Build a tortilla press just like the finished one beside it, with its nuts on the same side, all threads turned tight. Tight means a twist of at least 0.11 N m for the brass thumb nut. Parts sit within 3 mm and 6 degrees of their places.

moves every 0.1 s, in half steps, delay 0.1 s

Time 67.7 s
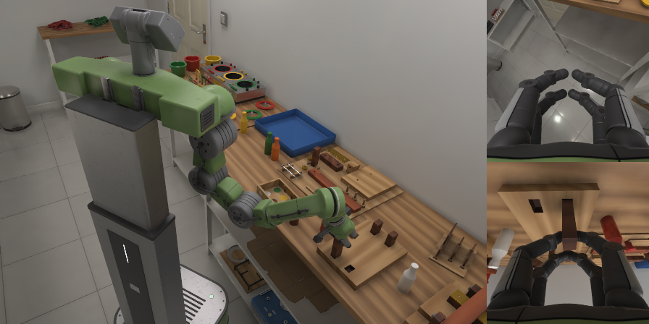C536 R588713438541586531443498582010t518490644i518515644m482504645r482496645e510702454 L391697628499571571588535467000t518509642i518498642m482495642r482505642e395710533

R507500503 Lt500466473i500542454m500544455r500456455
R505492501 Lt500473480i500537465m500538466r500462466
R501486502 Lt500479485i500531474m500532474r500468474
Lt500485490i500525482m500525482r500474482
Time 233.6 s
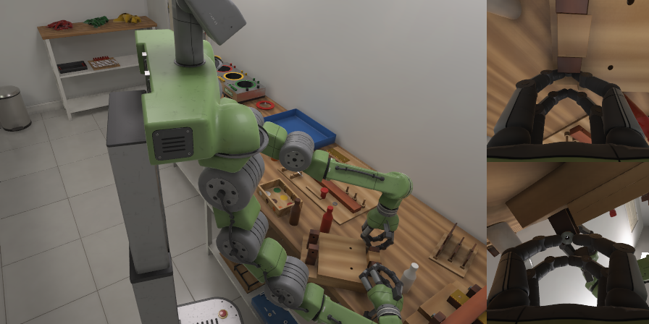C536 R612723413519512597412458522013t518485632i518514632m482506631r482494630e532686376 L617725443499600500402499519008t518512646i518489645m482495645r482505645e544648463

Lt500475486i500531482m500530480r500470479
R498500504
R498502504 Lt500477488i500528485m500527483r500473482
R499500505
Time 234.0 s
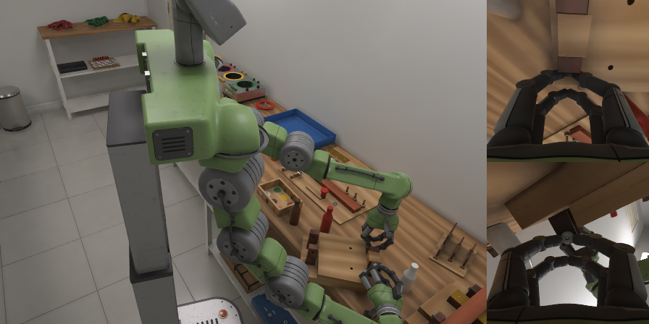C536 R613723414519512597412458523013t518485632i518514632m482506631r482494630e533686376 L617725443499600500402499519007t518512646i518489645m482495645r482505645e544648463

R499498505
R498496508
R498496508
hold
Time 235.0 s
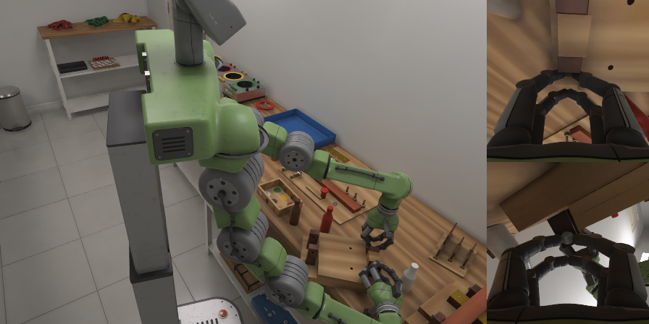C536 R613723415519512597412458523013t518485632i518514632m482506631r482494631e532687377 L617725443499600500402499519008t518512646i518489645m482495645r482505645e544648463

Rt500497500i500503500m500502499r500498499
Rt500494499i500507499m500511499r500489499
Rt500491499i500510499m500515500r500485500
Rt500494499i500507499m500513500
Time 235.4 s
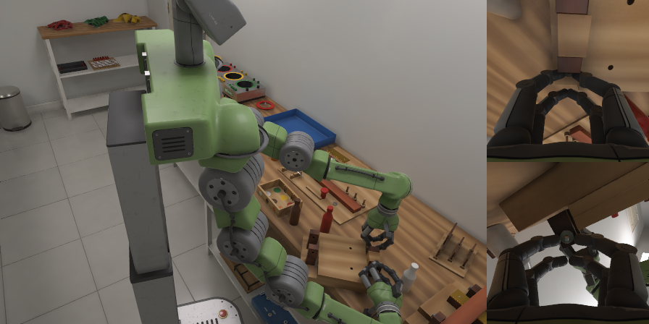C536 R613723415519512597412458523022t518480631i518519631m482513630r482488630e532687377 L617725443499600500402499519008t518512646i518489645m482495645r482505645e544648463

Rt500498499i500503499
hold
Ri500499500
hold
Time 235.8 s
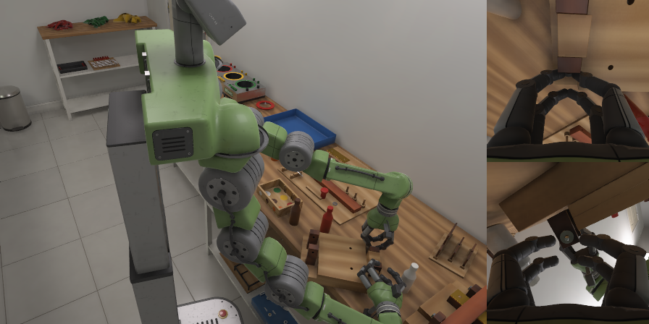C536 R613723415519512597412458523031t518477630i518523630m482523631r482477631e532687377 L617725443499600500402499519008t518512646i518489645m482495645r482505645e544648463

R496498493
R494496478
R490490468
R490482471
R491480482
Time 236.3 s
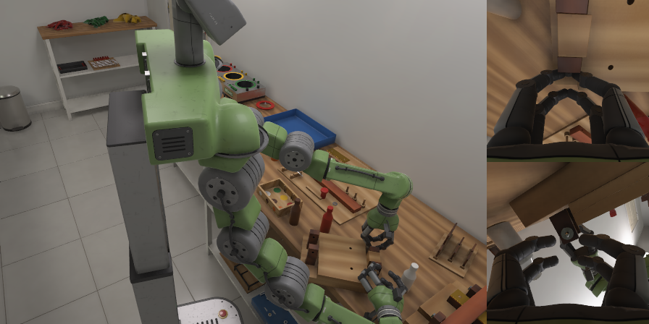C536 R612722410519512597412458523030t518477630i518523631m482523631r482477631e532686375 L617725443499600500402499519008t518512646i518489645m482495645r482505645e544648463

hold
R497496499 Lt500477487i500527486
hold
hold
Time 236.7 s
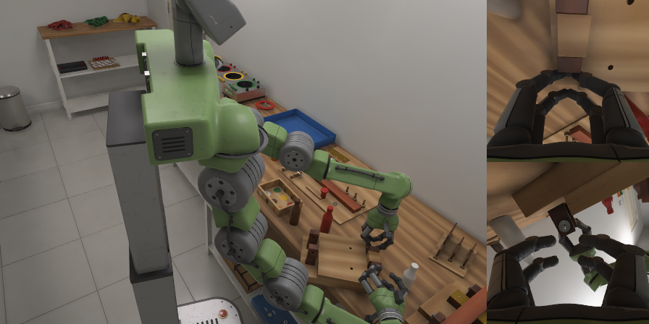C536 R611720409519512597412458523030t518477630i518523631m482523631r482477631e532686375 L617725443499600500402499519008t518512646i518489645m482495645r482505645e544648463

hold
hold
hold
Lt500488495i500515494m500515493r500485493
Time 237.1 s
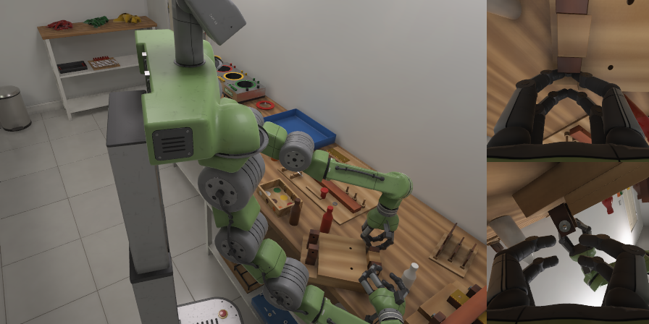C536 R611720409519512597412458523030t518477630i518523631m482523631r482477631e532686375 L617725443499600500402499519008t518512646i518488646m482495645r482505645e544648463

Lt500501500i500501500m500501500r500499500
Li500499500m500499500r500501500
Lt500501500i500499500m500499500r500501500
Lt500501499i500498499m500499499r500501499
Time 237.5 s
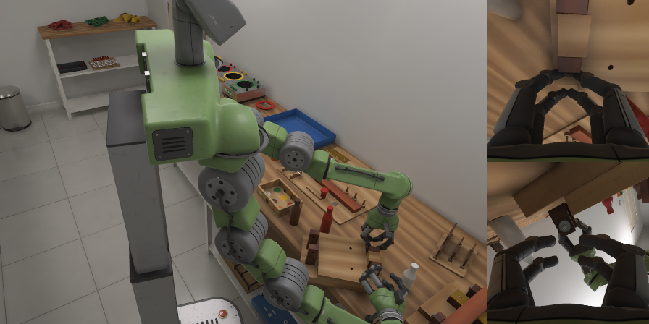C536 R611720409519512597412458523030t518477630i518523631m482523631r482477631e532686375 L617725443499600500402499519012t518514646i518486646m482493646r482507646e544648463

Lt500502499i500498499m500498499r500502499
Lt500504500i500496500m500497500r500503500
Lm500498500r500502500
Lt500503500
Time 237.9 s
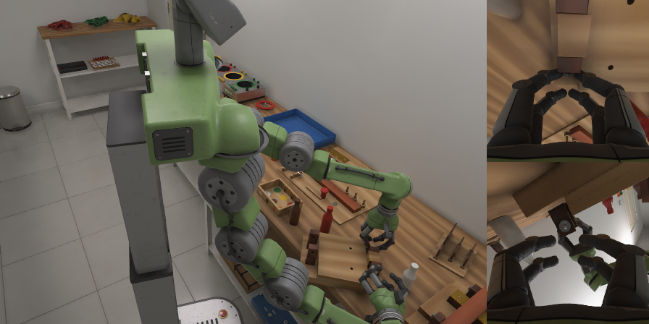C536 R611720409519512597412458523030t518477630i518523631m482523631r482477631e532686375 L617725443499600500402499519020t518519646i518482646m482490645r482510645e544648463

Lm500499500
hold
Lt500499500i500501500
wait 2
R495486496 L495476508
R495476491 L496452516t500499501i500501501m500500501r500500501
R496480493 L499442538502500496500t500497501i500503501m500502501r500498501
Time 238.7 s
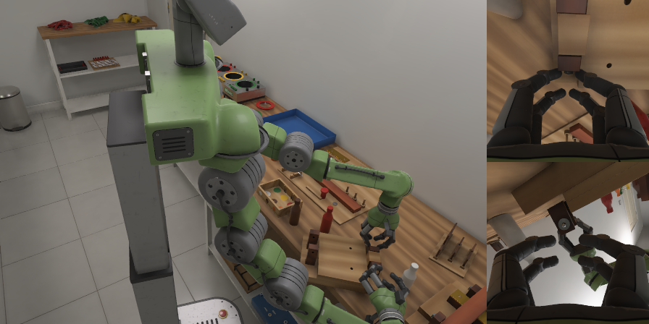C536 R611718408519512597412458523030t518477630i518523631m482523631r482477631e531686375 L617720444499600500402500519019t518518646i518483646m482490646r482510646e543650464

L497444562508500493500i500504501m500503501r500497501
L497450585510500489500t501495500i500505500m500504500r500496500e478534534
L495454601512502488500t501495500i500506500m500505500r500495500e479536538
L492458607513502490500t500495500i500506500e477532539
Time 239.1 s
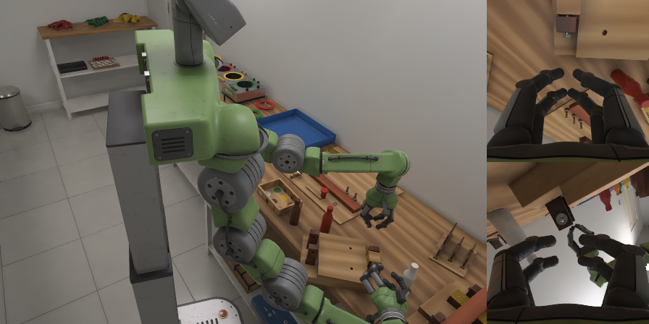C536 R611717407519512597412458522030t518477630i518523631m482523631r482477631e531686375 L618710461507600506402506520009t519513646i518488647m482493647r482507647e538657471

L487458608514500489500t500495500i500506500r500497500
L483460608514500489500t500495500i500506499
L480460607514500489500t500495500
R497498502 L476462608514502489500t500492496i500513494m500514493r500486493
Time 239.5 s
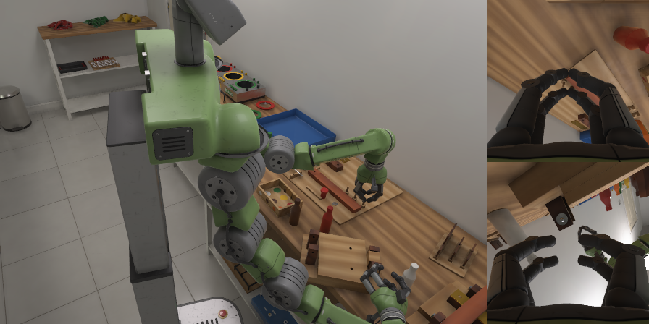C536 R611717407519512597412458522030t518477630i518523631m482523631r482477631e531686375 L615701484515598515403512521000t519507647i518493647m482493647r482506648e532663479

L470464606514502489500t500475484i500536475m500538474r500462473
L466464604513500487500t500480487i500531480m500532479r500468479
L464464603513500487500t500488494i500521489m500522488r500478488
L458464602514500489500t500495497i500510495m500511494r500489494
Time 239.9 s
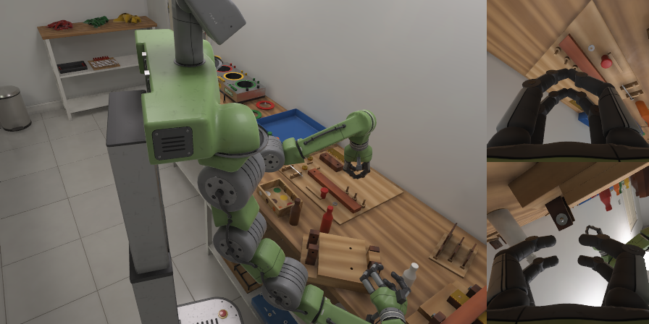C536 R611717407519512597412458522030t518477630i518523631m482523631r482477631e531686375 L609693506525594524405519524000t519505645i518495646m482495646r482505647e524668487

Re502498499 L454464599513500490500t500500499i500503499m500504498r500496498e472526531
L451464597513500490500t500500499
L445464596513500490500m500504498r500496498
L440464591513500490500i500503498r500496497
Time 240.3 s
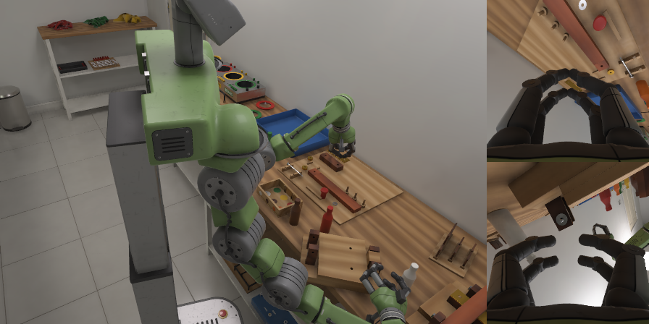C536 R611717407519512597412458523030t518477630i518523631m482523631r482477631e531686375 L599686527532589532407524526000t519508646i518495646m482494647r482506647e517674494

L438464591513500490500t500498499
L434464588513500490500
L429464584513500490500m500504498
L424466580511500491500i500503499
